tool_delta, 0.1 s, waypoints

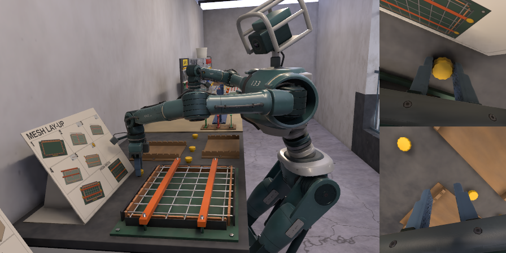R 17 272 1532, 0 100 0, 73 0 -69, 34. L -217 421 1117, -1 100 0, -1 0 100, 31. Base. Camera 436, -1 22 98, 100 5 0

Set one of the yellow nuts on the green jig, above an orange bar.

R500501500500500500500 L501490430500500500469 B500500500
